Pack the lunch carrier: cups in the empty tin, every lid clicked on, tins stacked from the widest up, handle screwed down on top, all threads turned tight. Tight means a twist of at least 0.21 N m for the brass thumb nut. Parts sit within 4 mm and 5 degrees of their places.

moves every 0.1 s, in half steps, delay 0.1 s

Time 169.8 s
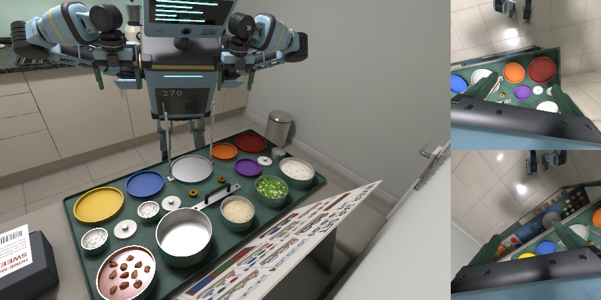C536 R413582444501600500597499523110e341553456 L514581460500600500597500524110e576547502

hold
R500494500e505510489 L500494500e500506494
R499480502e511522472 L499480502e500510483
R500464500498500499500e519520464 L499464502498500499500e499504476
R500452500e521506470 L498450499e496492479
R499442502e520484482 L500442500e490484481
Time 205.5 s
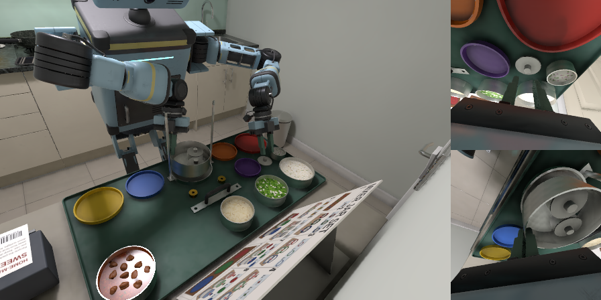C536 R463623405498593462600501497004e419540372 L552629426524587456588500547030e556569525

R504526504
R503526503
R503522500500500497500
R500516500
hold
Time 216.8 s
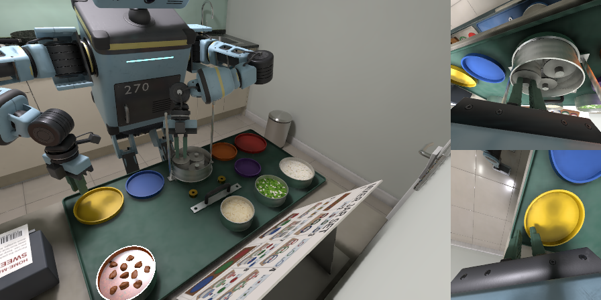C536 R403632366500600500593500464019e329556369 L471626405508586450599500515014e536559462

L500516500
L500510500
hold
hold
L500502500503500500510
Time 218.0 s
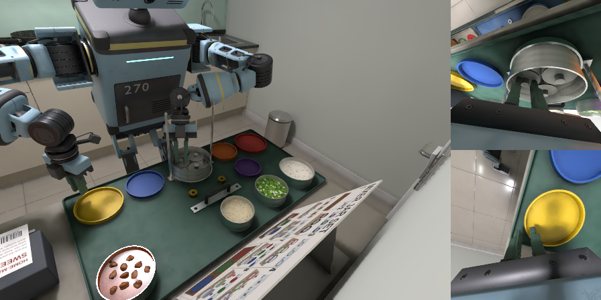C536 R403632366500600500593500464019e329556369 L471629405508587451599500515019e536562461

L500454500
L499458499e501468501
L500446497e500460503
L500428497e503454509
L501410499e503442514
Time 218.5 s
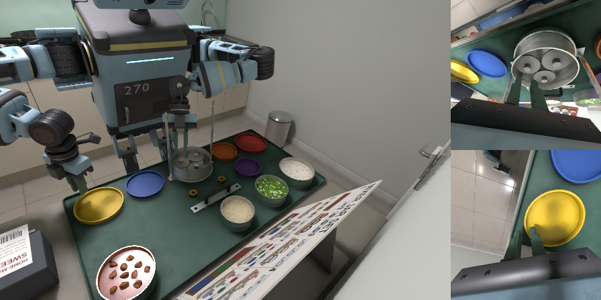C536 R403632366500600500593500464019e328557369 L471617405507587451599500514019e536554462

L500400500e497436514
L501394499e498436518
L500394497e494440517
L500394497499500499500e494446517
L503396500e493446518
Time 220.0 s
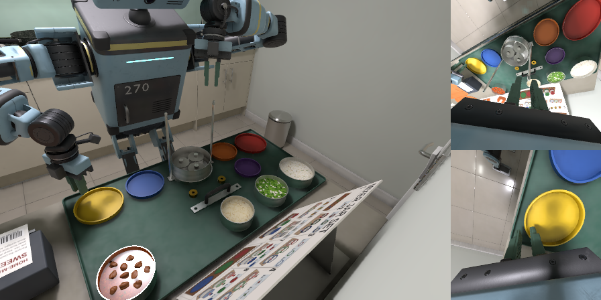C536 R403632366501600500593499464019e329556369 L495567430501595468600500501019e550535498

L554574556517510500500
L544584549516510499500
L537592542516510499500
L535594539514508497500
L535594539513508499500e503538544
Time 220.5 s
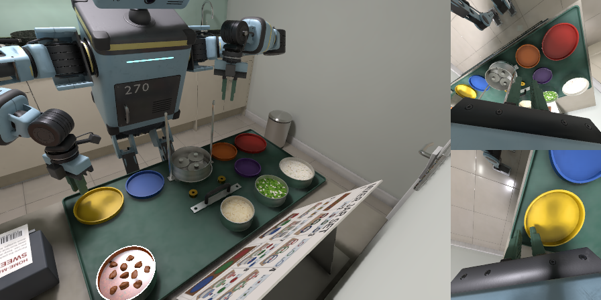C536 R403632366501600500593499464019e329556369 L509587444498599483600500491019e556548515

L535594539513508499500
L533594537513508499500
L533594537513508496500
L531594532511508497500
L526594527509506497500
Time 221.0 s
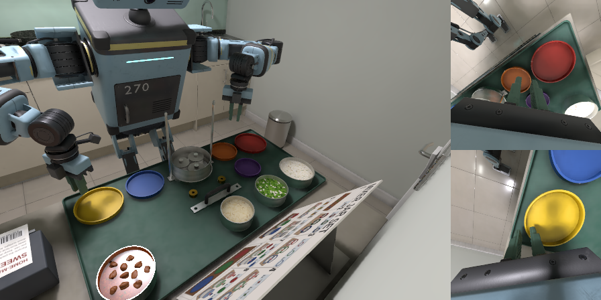C536 R403632366501600500593499464019e329556369 L519612454499600495599500483019e556559525

L517580520506504497500
L507560510
L501534501
L500512500500500500500
hold
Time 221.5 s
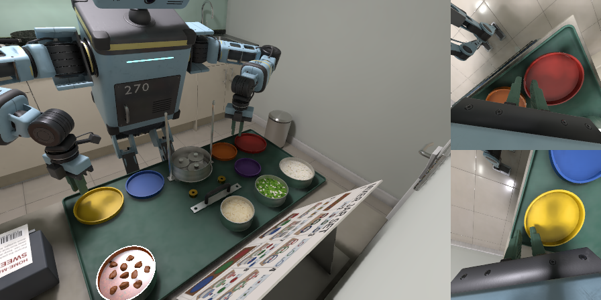C536 R403632366501600500593500464019e329556369 L523631458500600500598500480019e556567528

hold
L500514500
L497530500e500504494
L497536500
L500528500
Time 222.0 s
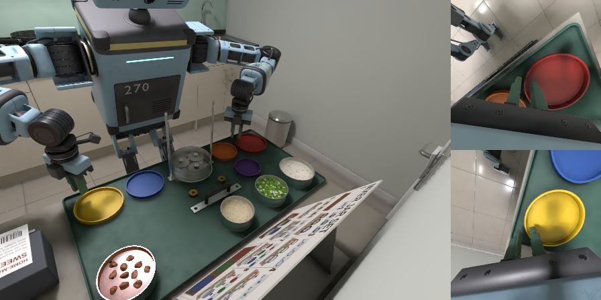C536 R403632366501600500593499464019e329556369 L522635458500600500598500480019e555567528

L500520500
L500508500
hold
hold
L500500500500500500481
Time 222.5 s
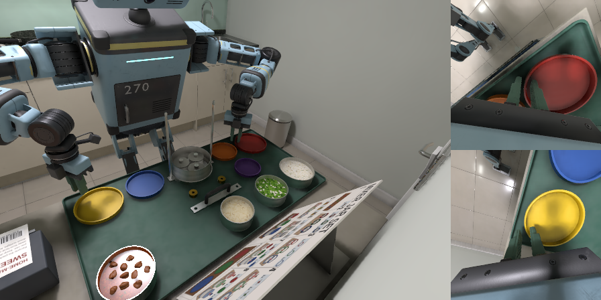C536 R403632366501600500593500464019e329556369 L522639458500600500598500480019e555569527

hold
hold
hold
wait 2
L500468500
L500432500
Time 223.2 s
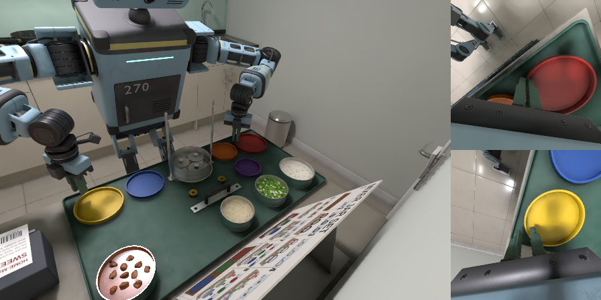C536 R403632366501600500593500464019e329556369 L522639458500600500598500480004e555569527

L497406497500502500500
L493398493501506501500
L487396487500508500500e502456479
L482396481500512500500e502454468
L478396480500514500500e501454463
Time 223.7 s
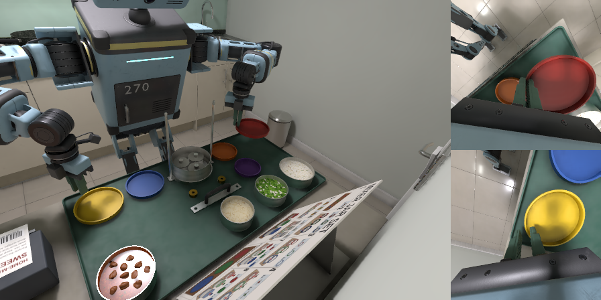C536 R403632366500600500593500464019e329556369 L521615457500600500597500477004e556560527

L478398480500514500500
L478400480501514499500
L476400478501516499500
L472398477500516500500
L469402474500516500500e488442453
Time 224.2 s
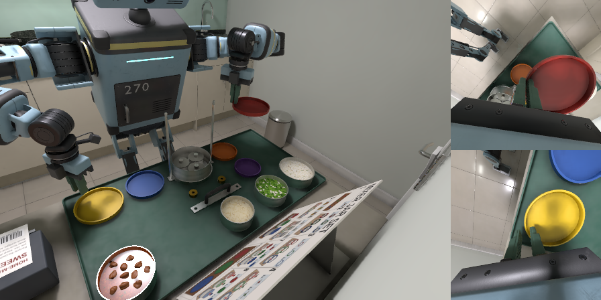C536 R403632366500600500593500464019e329556369 L514587452500600500593500463004e556548516

L458414465500516500500
L444428454500516500500
L430450442500516500500
L423470435500516500500
L419488434499514501500e458472407
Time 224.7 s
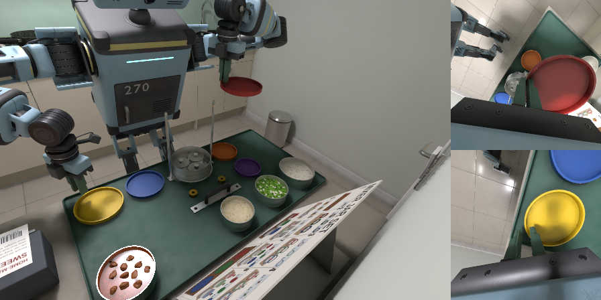C536 R403632366500600500593500464019e329556369 L501566442500600501586500449004e550534497

L418496435497514500500e453474414
L419500436499514499500e448480414
L423502438500512500500e445484420
L437500447499510501500
L453502460497508500500
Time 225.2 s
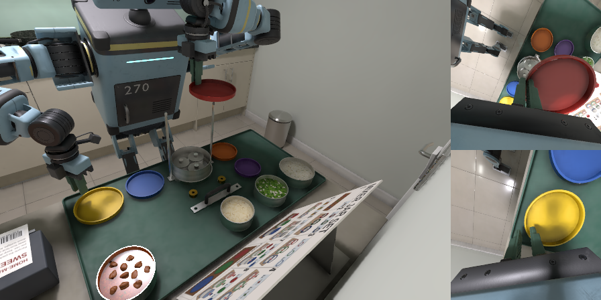C536 R403632366501600500593499464019e329556369 L479565425500600501579500439004e536528473

L461506468497508500500
L464512471500506500500
L476542481500504500500
L490576493
L500596500e516544493
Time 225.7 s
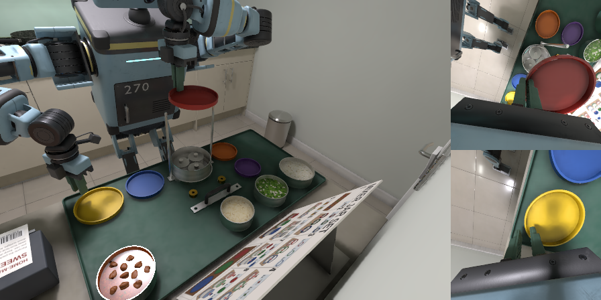C536 R403632366501600500593499464019e329556369 L468569416500600500575500434004e529529463

L501602501e513544493
L499606501
L499606501
L501608501
L501602501
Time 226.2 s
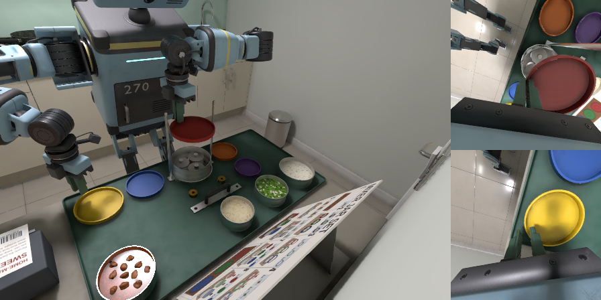C536 R403632366501600500593499464019e329556369 L468597416500600500575500434004e532543460

L500584503e502542493
L499562501e500528494
L500534500e500514497
hold
hold
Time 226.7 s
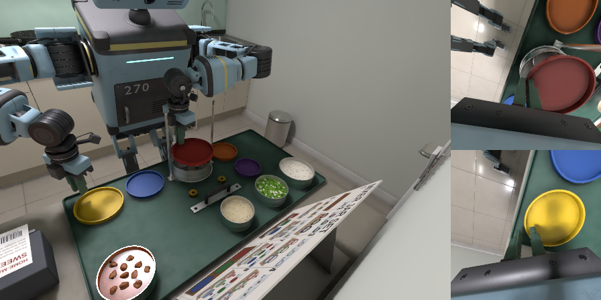C536 R403632366500600500593500464019e329556369 L468617416500600500575500434004e533554458

hold
L494510506
L491522511
L491524514
L493520513
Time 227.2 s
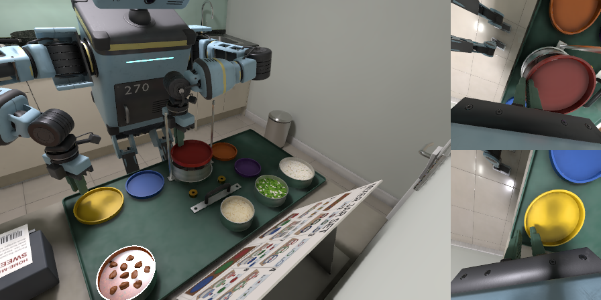C536 R403632366501600500593500464019e329556369 L467620417500600500575500434004e533555458

L496516507
L499512501
L500510500
L500510500
L500508500
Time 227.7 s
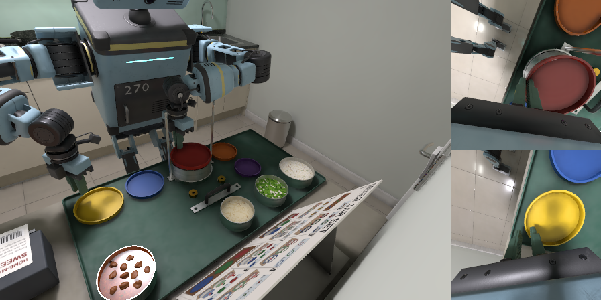C536 R403632366501600500593500464019e329556369 L466623418500600500575500434004e532557458

L500506500500500500512
hold
hold
hold
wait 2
L499478499
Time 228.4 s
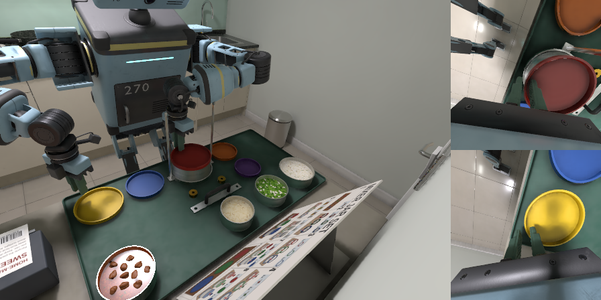C536 R403632366501600500593500464019e329556369 L466624418500600500575500434016e532558458

L500460497499500499500
L509466492493500496500
L519486485487502490500
L527496476483502486500
L530496471480500483484
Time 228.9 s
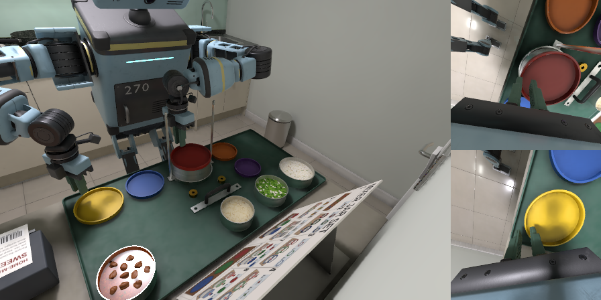C536 R403632366501600500593500464019e329556369 L469618416505600493574492434016e533554458

L530500471480500486500e500480503
L530504474480500486500
L530506474482500484500
L527508476483500486500
L520510481485500487500
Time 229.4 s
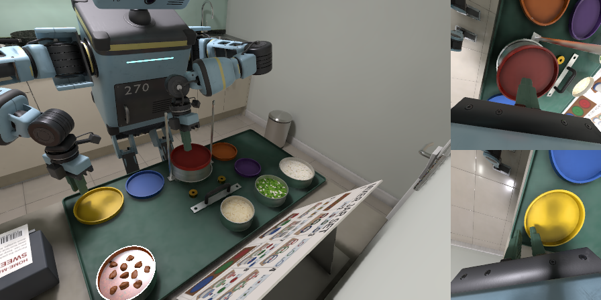C536 R403632366501600500593500464019e329556369 L477619408519595476572470437000e533550459

L512512489487500490500
L506510494490500493500
L503508497493500496500
L501512499
L500518500499500499500
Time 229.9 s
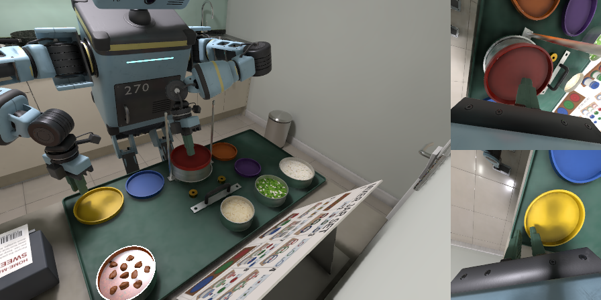C536 R403632366501600500593499464019e329556369 L479622406526591467569459441000e532551458

L501520501
L501520501
L503524503
L501530504
L503532506
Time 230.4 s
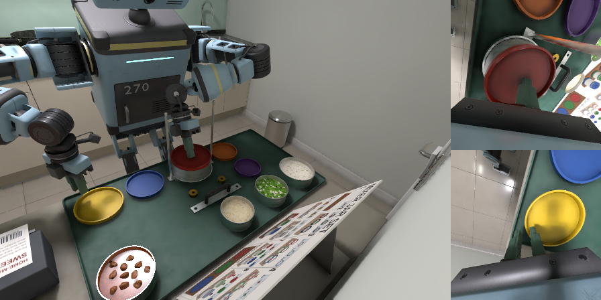C536 R403632366501600500593499464019e329556369 L479624406527590465569457442000e532553458

hold
hold
hold
L501510504
L500490503
L500474500e503478506
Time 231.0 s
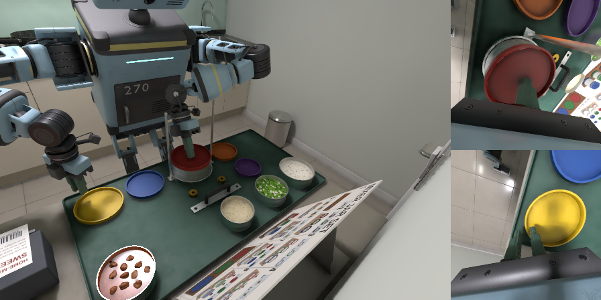C536 R403633366500600500593500464019e329556369 L479624406527590466569457441000e532553457

L499458499e501468507
L497440500e500462508
L499422499e501454513
L500404497e500444517
L501392499e498438521
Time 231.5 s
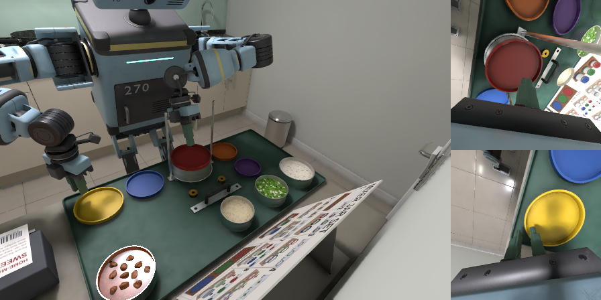C536 R403632366501600500593499464019e329556369 L479609406526591467569458441000e532545460

L500390500
L501388499500498500500
L501390499
L504392499
L527406502503500503500
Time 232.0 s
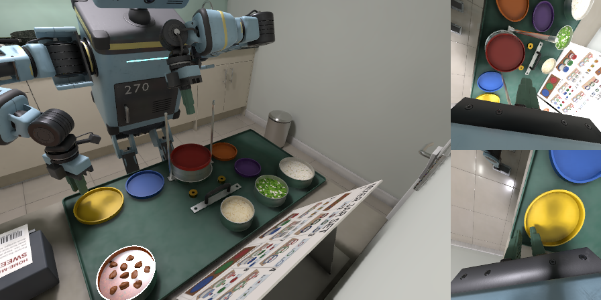C536 R403632366501600500593500464019e329556369 L479578406526591467569458441000e531529465

L556428507507500504518
L586464511511500509500e544504557
L603494514513500510500e549518559
L609516515513500510500
L606528515511500509500
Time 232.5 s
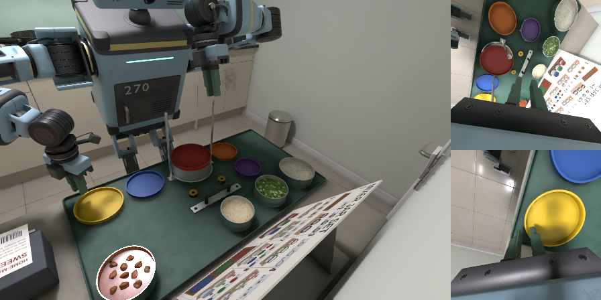C536 R403632366501600500593499464019e329556369 L499566409520595475572468438018e539527477

L599550516513500507500
L592560514513500507500
L586570511510500507500
L582576513508500506500
L579578513508500506500e521540533
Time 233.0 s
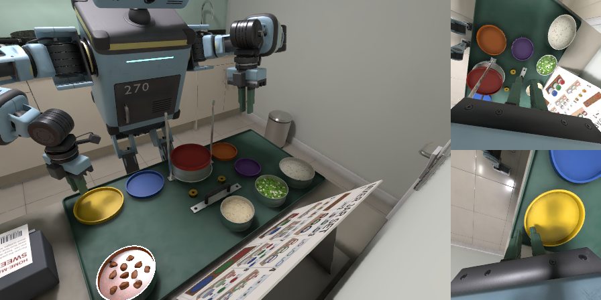C536 R403632366501600500593499464019e329556369 L524581412512598485573481435018e549540489

L579578513508500506500
L579578513508500506500
L578578511508500506500
L578580511510500507500
L579578513510500507500
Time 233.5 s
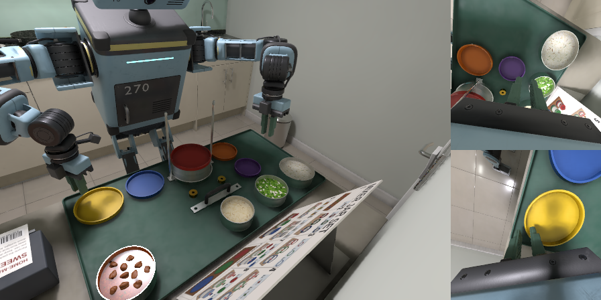C536 R403632366501600500593499464019e329556369 L545602415506600493574491434018e553551496

L579578513508500506500e501530499
L575578511507500504500
L555568508506500503500
L532558505
L516532502500500500500
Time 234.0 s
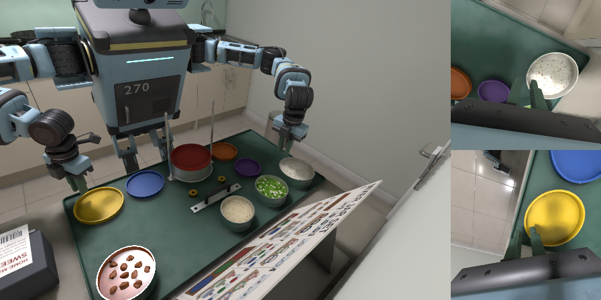C536 R403632366500600500593500464019e329556369 L564622418500600500574500433018e554560495

hold
hold
hold
L497514500500498500500
L496530499
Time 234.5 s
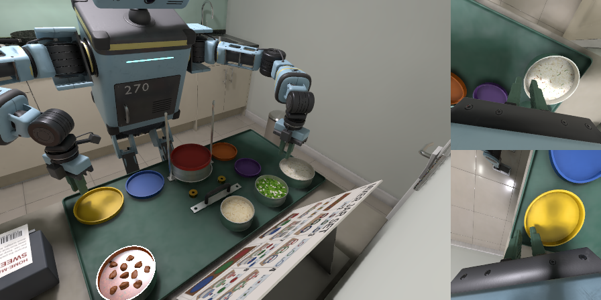C536 R403632366501600500593499464019e329556369 L565625418500600500575499433018e554562495

L496536499
L499530499
L499522501
hold
L500502500
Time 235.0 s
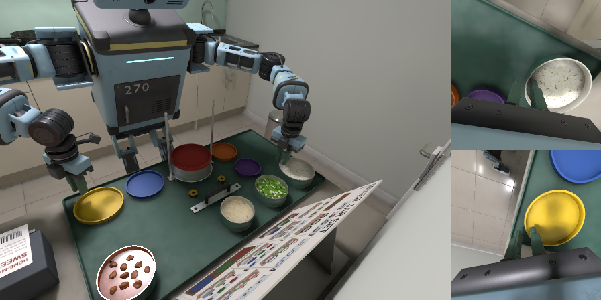C536 R403632366500600500593500464019e329556369 L564633418500600500575500434018e553566494

L500500500500500500482
hold
hold
hold
hold
hold
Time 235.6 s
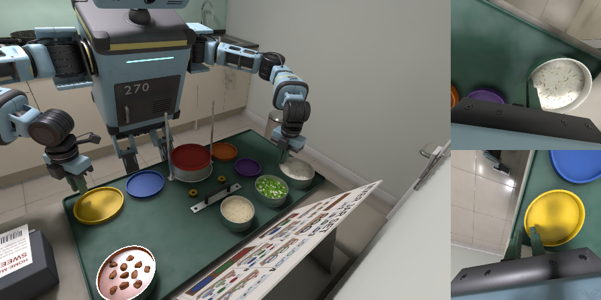C536 R403632366501600500593500464019e329556369 L564633418500600500575500434002e553566494

L500466500
L499430499e503462503
L487400496
L470394498
L451398498
